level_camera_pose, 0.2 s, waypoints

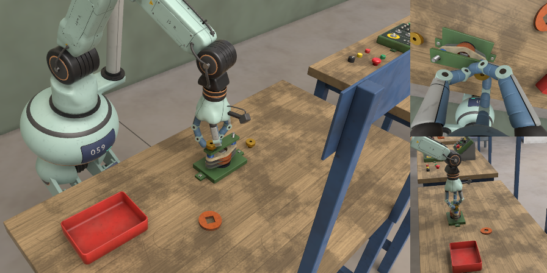R 48 687 859, 0 100 1, -87 1 -49, 20, tips 0 -14 145, 10 -16 136, -2 21 142. Base. Camera 791, 3 61 79, 100 -5 0
R512672465500600501413501451020t500500500i500500500m500500500 B500500500

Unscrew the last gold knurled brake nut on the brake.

R512672464500600501413501451021t500527482i471506485m522468474
